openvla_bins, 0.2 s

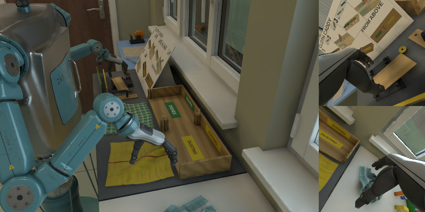R -20 159 800, 2 86 51, 100 -3 1, 96, tips 15 -12 123, 21 106 124, 4 106 125. L -243 -190 1597, 0 74 67, -92 26 -28, 69, tips 15 -5 124, 21 -89 125, 4 -89 125. Base. Camera 735, -2 -86 -51

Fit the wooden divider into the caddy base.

128 128 128 128 128 128 255 128 128 128 128 128 128 128 128 128 127 140 134 132 120 126 184 128 128 128 128 128 128 128 128 128 128 128 128
